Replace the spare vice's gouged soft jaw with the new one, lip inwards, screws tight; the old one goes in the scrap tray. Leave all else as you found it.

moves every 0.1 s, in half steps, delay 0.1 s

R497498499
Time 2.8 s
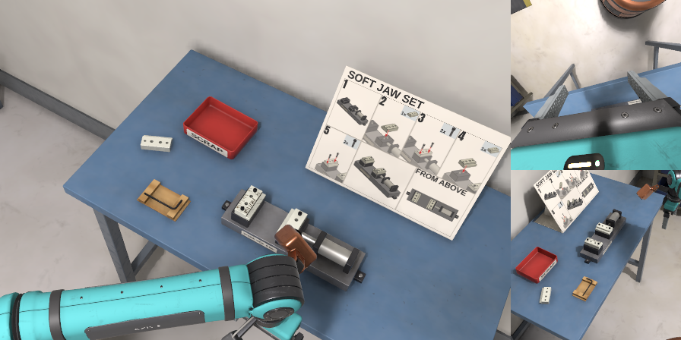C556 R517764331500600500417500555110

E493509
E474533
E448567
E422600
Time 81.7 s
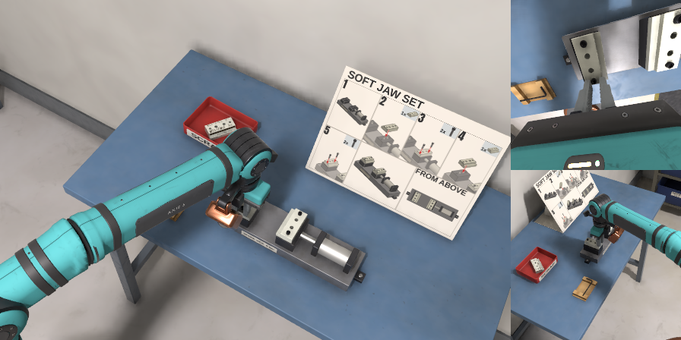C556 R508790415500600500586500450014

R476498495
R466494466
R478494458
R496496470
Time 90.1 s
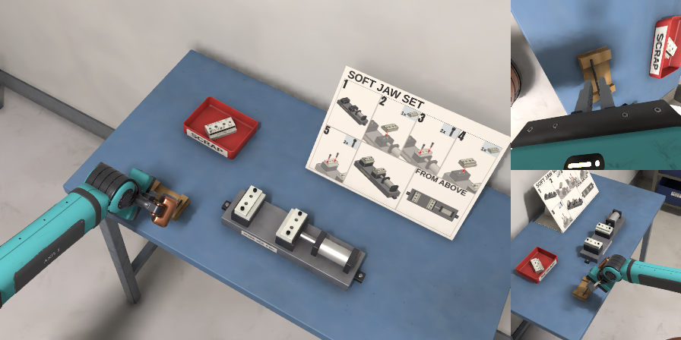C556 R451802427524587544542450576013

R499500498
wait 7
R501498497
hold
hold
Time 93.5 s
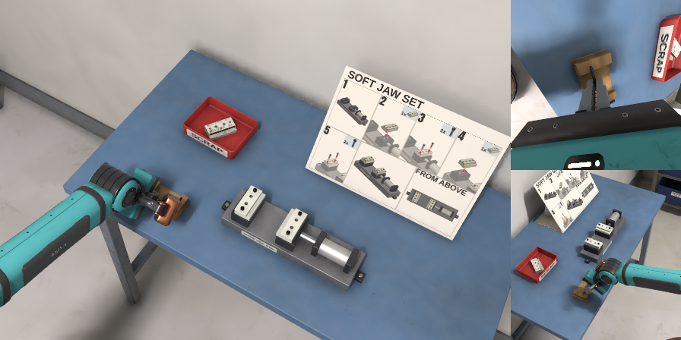C556 R452805431526586543540450577004

R515424495482462464500
R525420492476454458500
R536424489473450454500
R548430487471448453500
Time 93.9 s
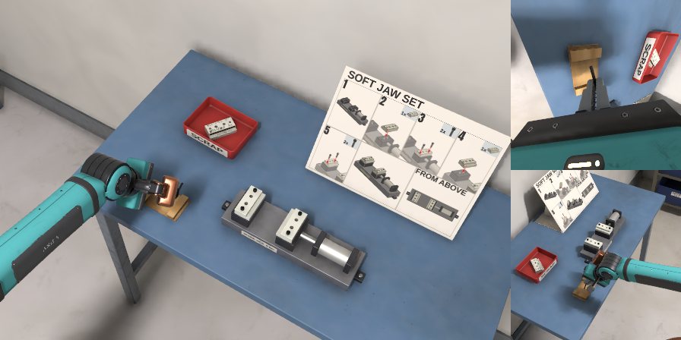C556 R455793430535585541511453588004

R557440484469448452500
R565448482468450453500
R568458479464450452500
R571466480464452452500
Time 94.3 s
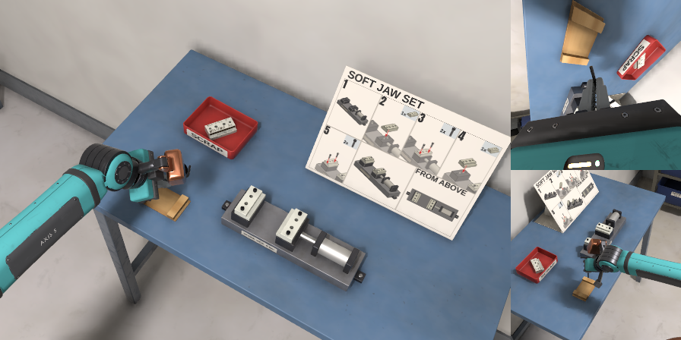C556 R465783428545581538473472592004

R572472480461452453500
R572478479459454454500
R573482477458454455500
R573484477457456455500
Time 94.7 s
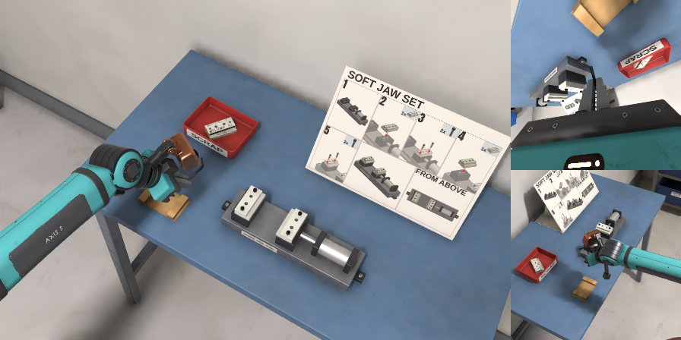C556 R477779425556576534445503583004

R575486477455456456500
R575488478453458457500
R574490479453458457500
R576492478450460456500
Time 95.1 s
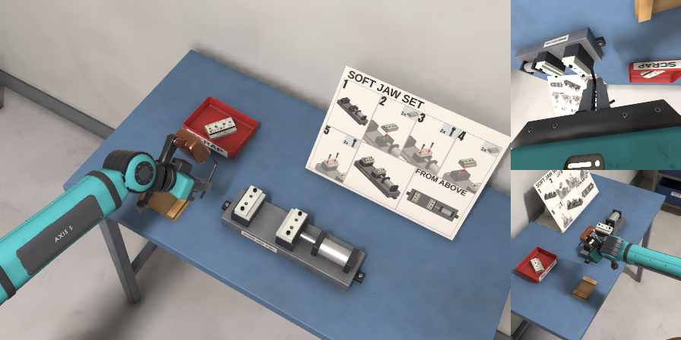C556 R490777421566569531431538562004

R577492477449460457500
R580494477446462460500
R581496476446464461500
R582498477445466460500
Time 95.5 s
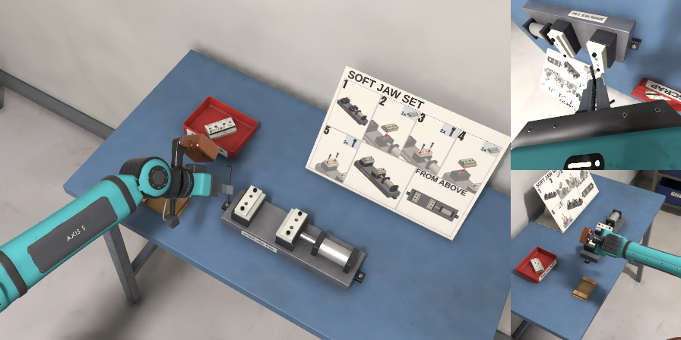C556 R503776418574561528433569529004

R579500477450470463500
R571504480455476468500
R554506482465482476500
R536510488474488484500
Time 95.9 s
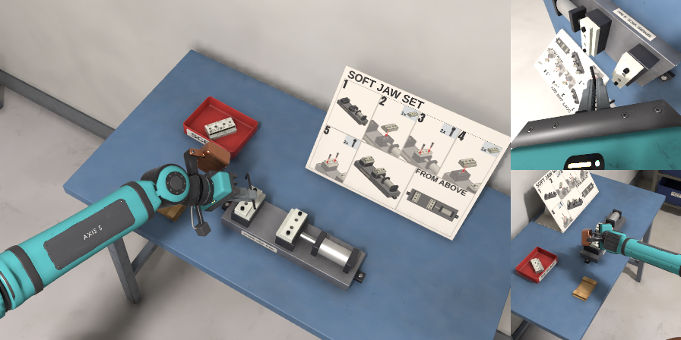C556 R516777414581553525447584496004

R519508492485492490500
R507504495493496494500
R500500498497498497500
hold
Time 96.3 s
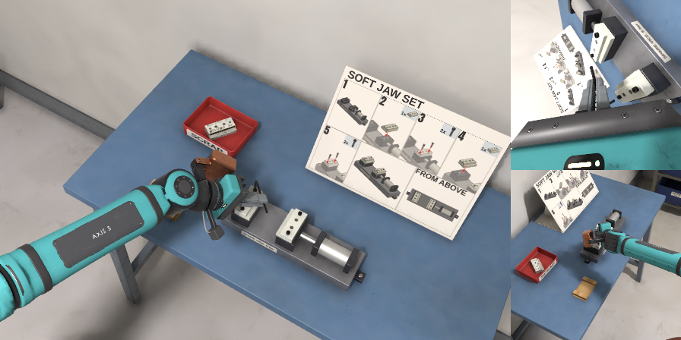C556 R520779413583550524452587486004

hold
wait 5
R501498498500498500500
R502500499500494500500
R506502502502486501500
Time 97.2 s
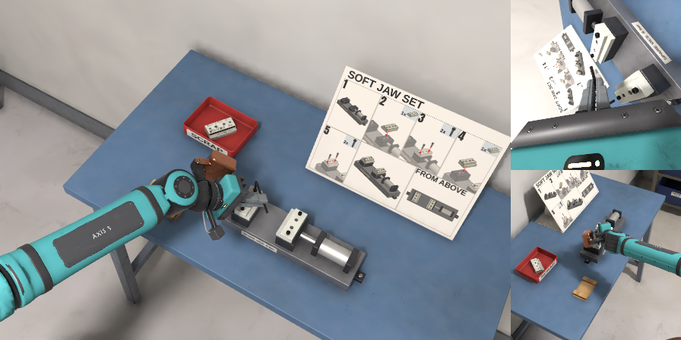C556 R520779413583550524452587485004

R507502504502480501500
R509502503502476501500
R509502503502476501500
R507504503503480499500
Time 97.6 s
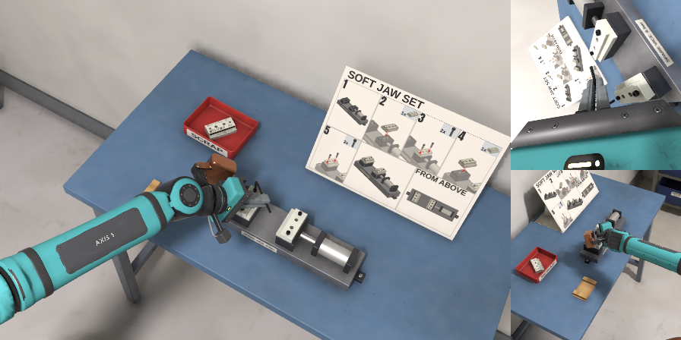C556 R521780414580550533454586481004

R506504502501486498500
hold
R500500500500496500500
hold
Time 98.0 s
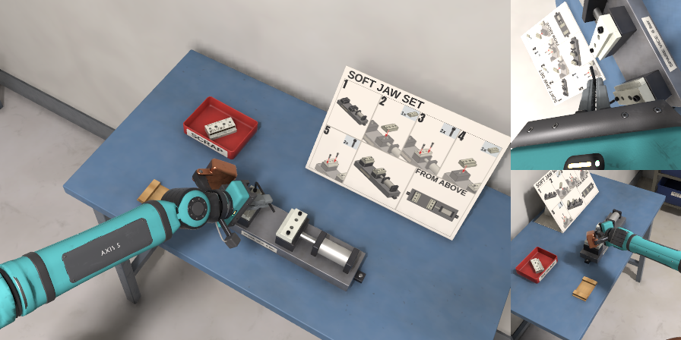C556 R522781415577550540456587477004

R499498497
hold
hold
hold
